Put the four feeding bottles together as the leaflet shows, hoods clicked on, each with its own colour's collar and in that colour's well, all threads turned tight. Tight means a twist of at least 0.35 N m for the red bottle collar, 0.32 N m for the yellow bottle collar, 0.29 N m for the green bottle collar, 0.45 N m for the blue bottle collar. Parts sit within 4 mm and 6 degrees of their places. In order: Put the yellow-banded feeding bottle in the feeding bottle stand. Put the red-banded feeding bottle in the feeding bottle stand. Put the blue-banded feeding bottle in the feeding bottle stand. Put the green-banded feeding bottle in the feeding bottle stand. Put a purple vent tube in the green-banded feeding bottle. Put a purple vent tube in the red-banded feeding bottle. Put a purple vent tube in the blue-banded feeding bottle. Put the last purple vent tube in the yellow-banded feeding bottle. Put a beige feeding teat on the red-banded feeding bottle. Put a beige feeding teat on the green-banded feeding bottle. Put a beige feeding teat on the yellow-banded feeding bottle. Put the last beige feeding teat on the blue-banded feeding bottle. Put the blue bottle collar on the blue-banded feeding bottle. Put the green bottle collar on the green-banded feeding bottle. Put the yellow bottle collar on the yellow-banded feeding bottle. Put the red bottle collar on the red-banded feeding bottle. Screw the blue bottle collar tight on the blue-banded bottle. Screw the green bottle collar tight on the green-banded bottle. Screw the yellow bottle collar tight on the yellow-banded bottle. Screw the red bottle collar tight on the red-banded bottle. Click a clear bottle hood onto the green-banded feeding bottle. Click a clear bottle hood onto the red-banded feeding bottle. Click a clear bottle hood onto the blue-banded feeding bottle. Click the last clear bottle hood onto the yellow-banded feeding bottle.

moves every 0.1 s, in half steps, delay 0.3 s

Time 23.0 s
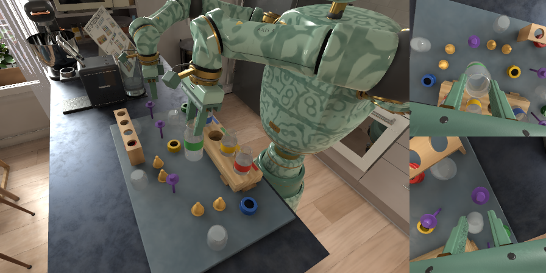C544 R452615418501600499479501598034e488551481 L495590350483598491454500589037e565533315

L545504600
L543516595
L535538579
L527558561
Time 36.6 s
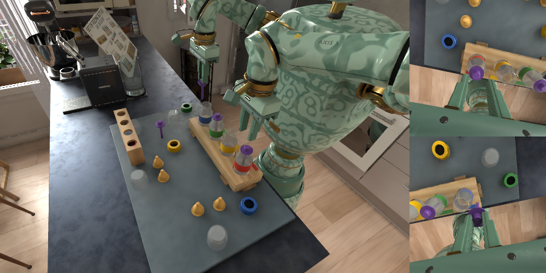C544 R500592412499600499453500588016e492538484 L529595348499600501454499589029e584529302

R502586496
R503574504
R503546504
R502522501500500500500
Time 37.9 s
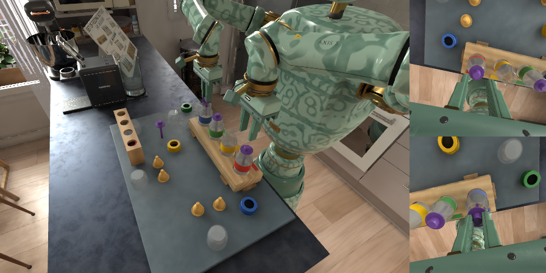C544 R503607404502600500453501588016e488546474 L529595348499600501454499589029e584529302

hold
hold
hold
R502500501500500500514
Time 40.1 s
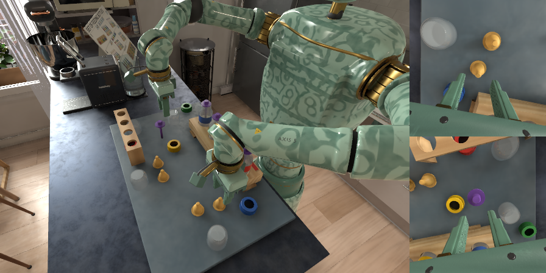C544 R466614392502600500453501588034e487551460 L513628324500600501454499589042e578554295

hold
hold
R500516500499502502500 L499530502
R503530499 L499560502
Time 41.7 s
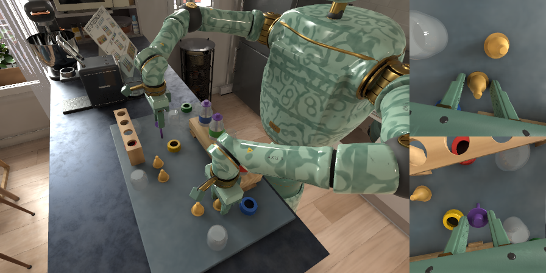C544 R463624390500600499454501589017e486557457 L513642324499600501454499589035e575561296

hold
R513478496
R528454490
R550436481
R568432474
R578432471
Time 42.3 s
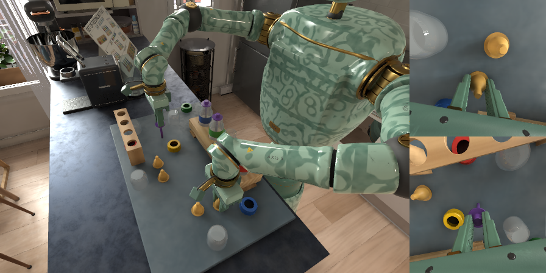C544 R463623390500600498454502589016e486556458 L513642324499600501454499589025e576561296

R582436468
R585438468
R585438468
R585438468
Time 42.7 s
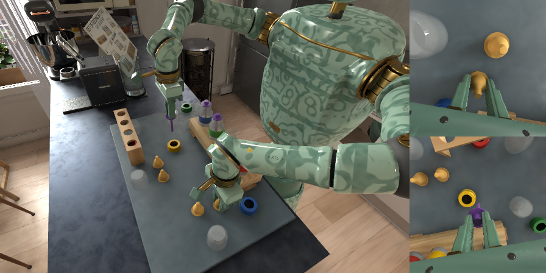C544 R476610385500600498454501589016e488548456 L513642324499600501454499589025e575561296

R585438468
R585438468
R585438468
R587444467
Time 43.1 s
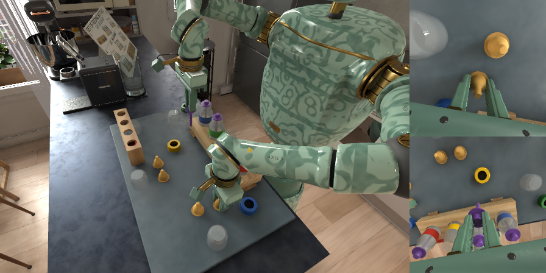C544 R493597378500600498454501589016e492540451 L513642324499600501454499589025e575561296

R587458467
R572506474
R550556483
R524590492501500498500
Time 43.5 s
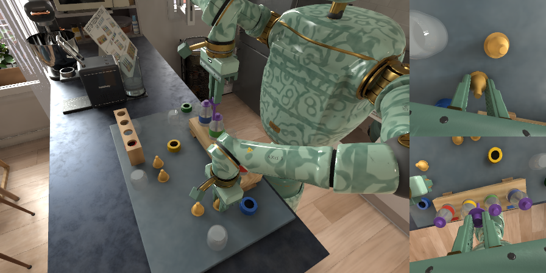C544 R511584372500600498454501589016e498532443 L513642324499600501454499589025e575561296

R507594499
R502580501
R501558503
R501530503
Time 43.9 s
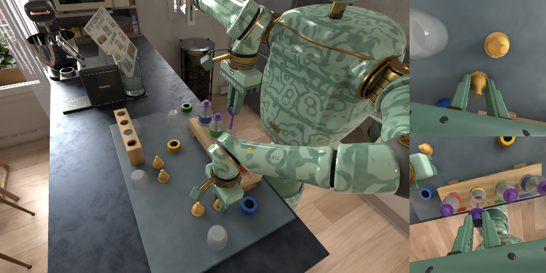C544 R522593367500600499454501589016e499536436 L513642324499600501454499589025e576561296

hold
hold
hold
hold
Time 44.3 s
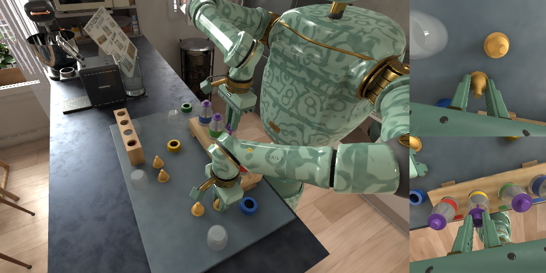C544 R522606367500600499454501589016e496544435 L513642324499600501454499589025e576561296

R502506501501500498500
R504516502500500496500
R504520502
R502518501
R502512501
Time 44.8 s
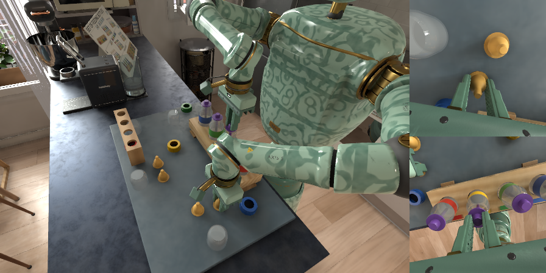C544 R522607368501600499454501589016e496544435 L513642324499600501454499589025e576561296

R502508501
hold
hold
R500500500
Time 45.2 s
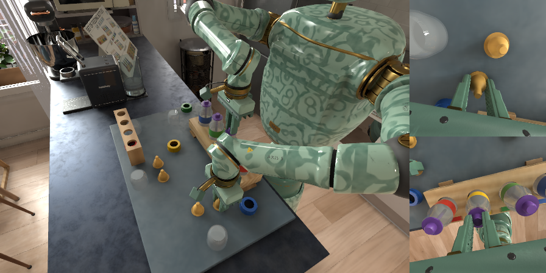C544 R522610368502600499454502589016e495546434 L513642324499600501454499589025e575561296

hold
R500500500500500500514
hold
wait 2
R500494500
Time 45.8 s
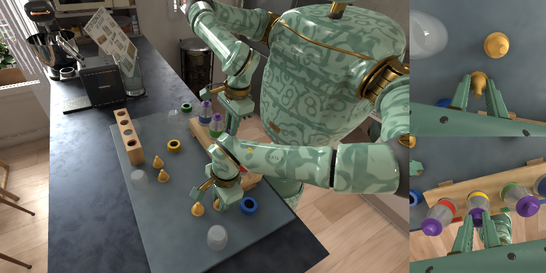C544 R522610368502600499454502589023e495547434 L513642324499600501454499589025e575561296

R494474499499500502500
R483458493498500504500
R452466479495500509500
R423490466493500514512
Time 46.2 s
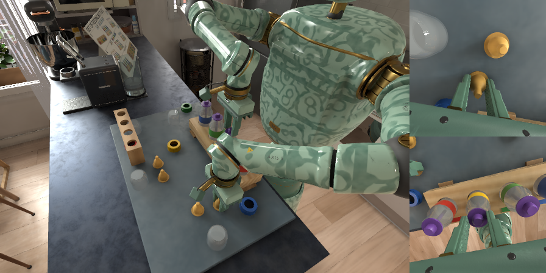C544 R522610367502600499454502589030e495547434 L513642324499600501454499589025e575561296

R406518460493500517500e500514491
R403536461493500519500e497528485 L500496500
R405544462491500518500 L503476506
R408544461491500518500 L509454514
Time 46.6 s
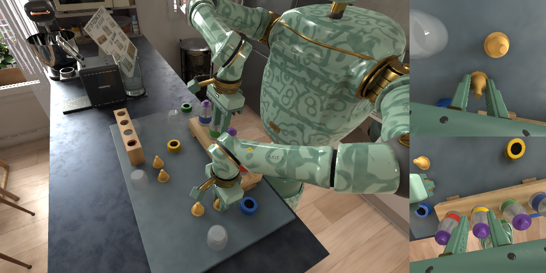C544 R510605362495600495454502589042e497543435 L513642324499600501454499589025e575561296

R408544461490500519500 L517430524
R409544462490498519500 L524418535
R413546464491498518500 L529412544
R418546466492500516500 L531414548
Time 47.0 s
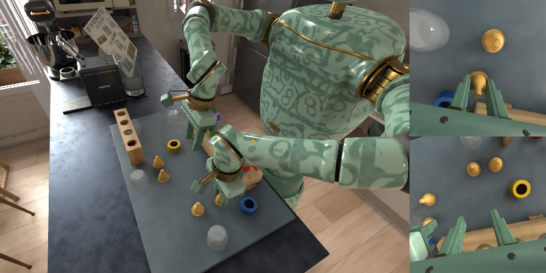C544 R491614354484598490454501589042e496549431 L514635326499600500454499589025e576559295

R440542473494500512500 L533416549
R460534481494500511500 L533416549
R481520493 L534416552
L536420553
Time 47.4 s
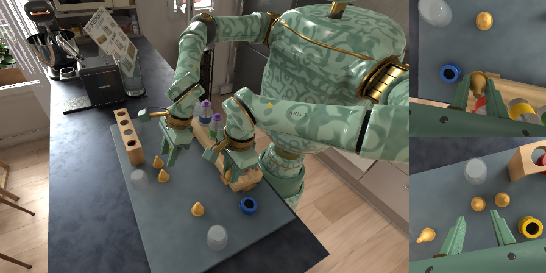C544 R473624347474595485454501589042e498558426 L520618334499600500454499589025e580547296

R500500500 L536446553
L532478551
L521512533
L509530514
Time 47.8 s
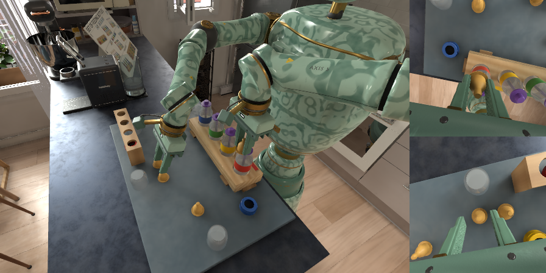C544 R469627345470594484454501589042e499562423 L527602344499600500454499589025e583535299

L504526502
hold
hold
hold
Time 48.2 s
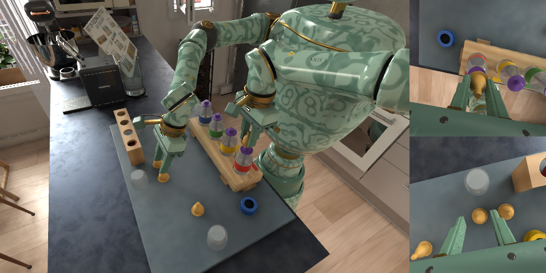C544 R469628345470594483454501589042e499562423 L531604350500600500454500589025e582533300

hold
hold
R503532499 L502506501
R504562500501500498500 L504512500
R504568500 L504518500502500501500
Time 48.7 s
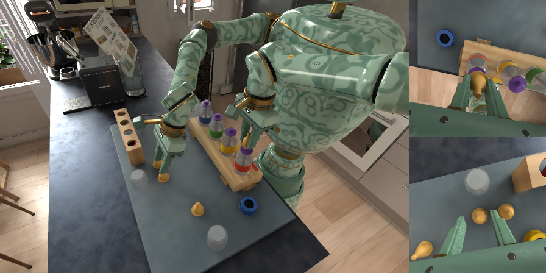C544 R469627345470594483454501589042e499562423 L531605350500600500454500589025e582534300

R502548501 L502518501
R502528501 L502518501
L502516501
R500502500 L502510501
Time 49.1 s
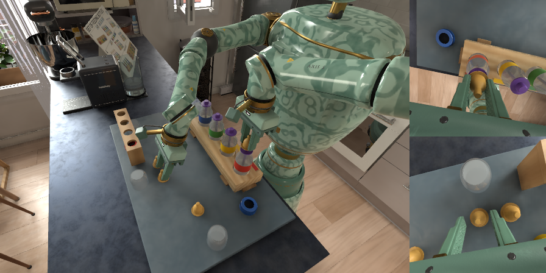C544 R470637345471594484454501589042e500568422 L532607350499600501454499589025e582535299

hold
R502500501
R502498501500498500471
hold
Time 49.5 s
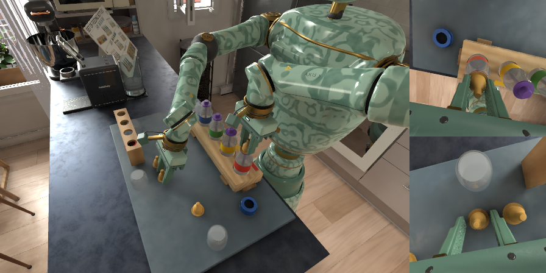C544 R470641345471594484454501589042e500570422 L532610350499600501454499589025e581537299

hold
hold
hold
hold
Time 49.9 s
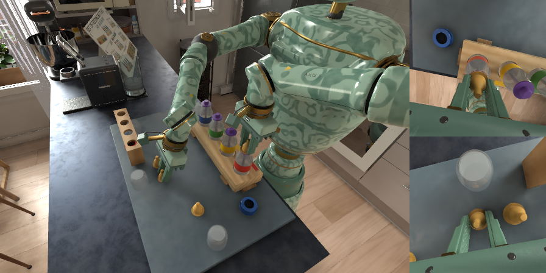C544 R470641345471594484453501588025e500570422 L532610350499600501454499589025e581537299

L500500500500500500513
hold
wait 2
R506488505
R513470514
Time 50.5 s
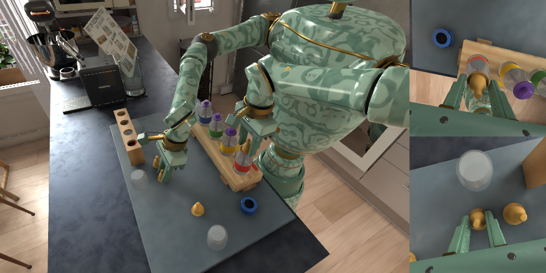C544 R470641345471594484453501588025e500570422 L532611350499600501454499589038e581537299

R525450526
R541440542
R554436553501502498500e472446558
R560440558
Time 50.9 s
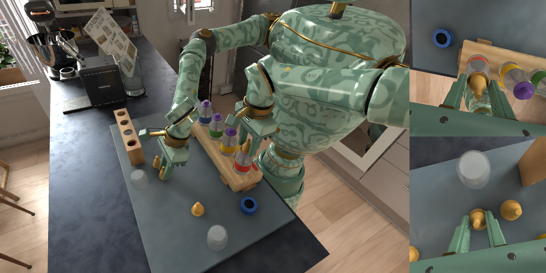C544 R471637347471594483453501588025e499568424 L532611350499600501454499589038e581537299

R562442559 L502486501
R563442560 L502462501
R565442561 L498434499
R565442561 L495414497
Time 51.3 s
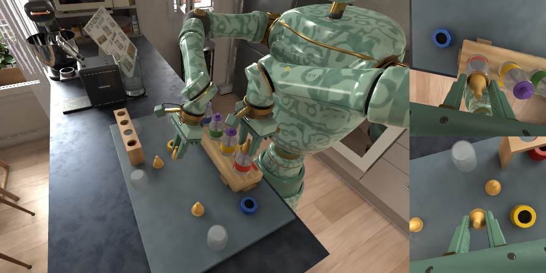C544 R482624357471594483454502589025e493557434 L532610350499600501454499589038e581537299

R563442560 L480430483
R562442559 L456476459
R562448559 L439522443498500499504
R562456557 L438552443
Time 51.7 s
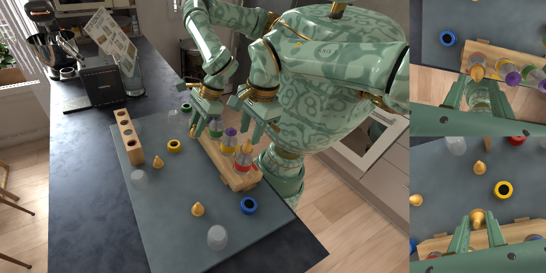C544 R495612369470594483453502588025e492546445 L531596349499600501454498589038e584531300

R555474551 L439566443
R540500537 L443570445
R523516521 L443570445
L440570446
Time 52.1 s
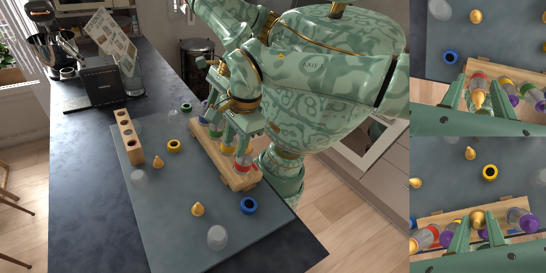C544 R508602381470594483453501588025e493537453 L519601338500600501454499589042e581535300

L444570448
L448570453
L458564460
L469552473
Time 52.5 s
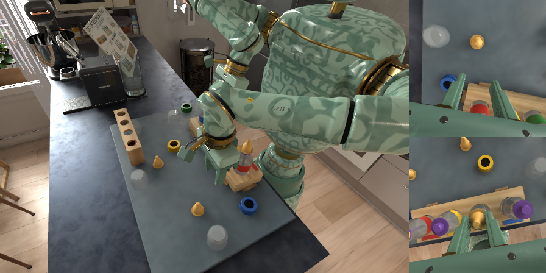C544 R512604385471594484453501589025e493536454 L506615327500600501454499589042e574546300

L483534484
L494516495
hold
hold
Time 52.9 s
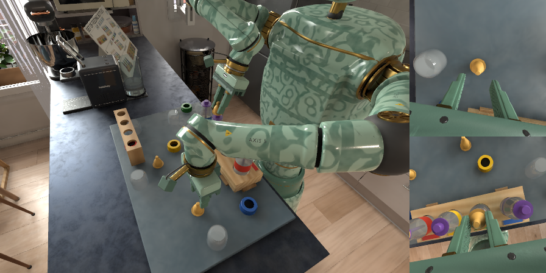C544 R512604385471594484453501589025e493536454 L498627320500600501454499589042e568557302

hold
R501504503 L500532500498500499500
R503510504 L501560503
R501516503 L501566503
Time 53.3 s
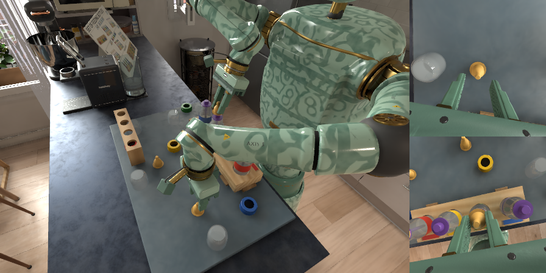C544 R512604385471594483453501589025e493536454 L498628320499600501454499589042e567558303

R502518501 L500548500
R502518501 L503528499
R502516501 L502512501
R502510501
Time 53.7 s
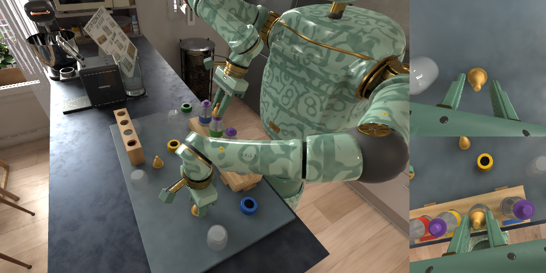C544 R512607385471594484454501589025e492537454 L497639320500600500454500589042e566563304

hold
hold
L502500501500500500471
hold
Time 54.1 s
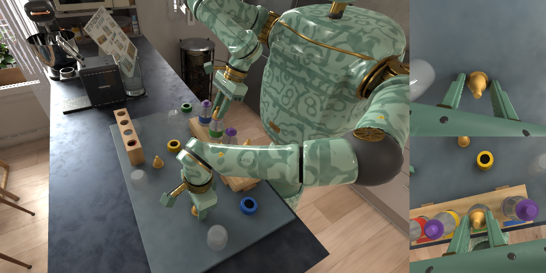C544 R512609385470594483454501589025e492539453 L498642320499600500454499589042e565566304

hold
L500498500
hold
hold
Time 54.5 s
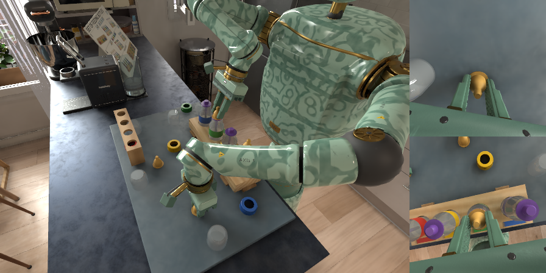C544 R512609385470594483454501589025e492539453 L498642320499600500454499589025e565566304

hold
R502502501501500498513
hold
R500500500500500500500
hold
R491494495500500500500
R475488487501500498500
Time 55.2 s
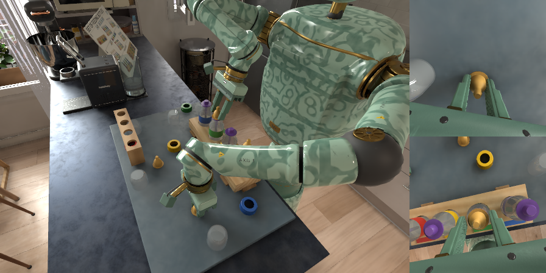C544 R512610385471594484454501589038e492539453 L498642320499600500454499589025e565566304

R454494476502500496500
R434508466503500495500
R423522457504500493504e490534488 L503486506
R419530456503500495500 L509464518
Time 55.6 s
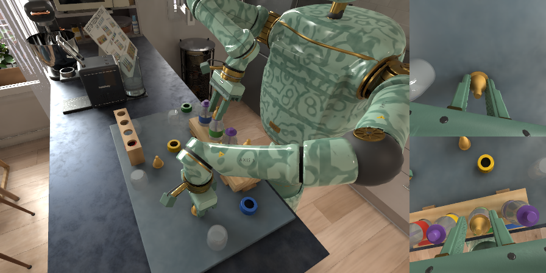C544 R508608383471594484453501588038e492539454 L498642320499600500454499589025e565566304

R419532456503500495500 L519440537e509450496
R419532456503500495500 L530428559500500500500
R420532458503500495500 L537426576
R418532457502500496500 L539428581
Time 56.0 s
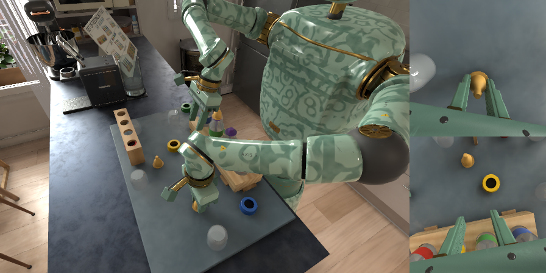C544 R492613375476596487454501589042e490545451 L499637322499600500454500589025e566564303

R421534457502500496500 L540430584
R427534458502500496500 L540430584
R439534466502500496500 L541430585
R457530475 L540428587503500499500
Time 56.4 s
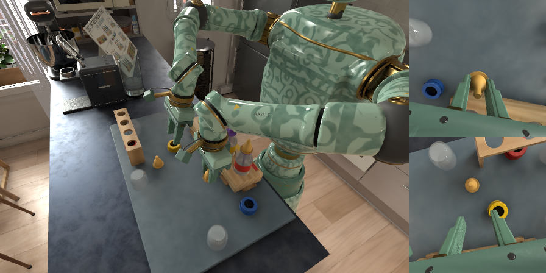C544 R475620366481598490454500589042e491552443 L506622337499600499454500589025e568551303

R476522485 L542434588
L542444588
L538468579
L526502554
